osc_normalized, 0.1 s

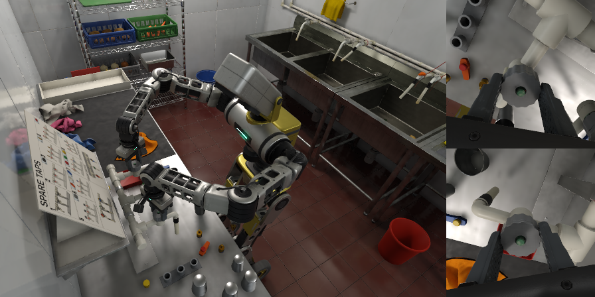R 504 -188 230, 0 0 -100, 86 52 0, 43. L 502 82 230, 0 0 -100, 33 -94 0, 44. Base. Camera 643 662 1095, -41 -61 -68, -86 51 7

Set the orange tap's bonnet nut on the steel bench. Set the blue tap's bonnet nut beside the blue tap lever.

[0.000, 0.000, 0.000, 0.000, 0.000, 0.344, 0.39, 0.000, 0.000, 0.000, -0.001, -0.002, 0.343, 0.38, 0.000, 0.000, 0.000]
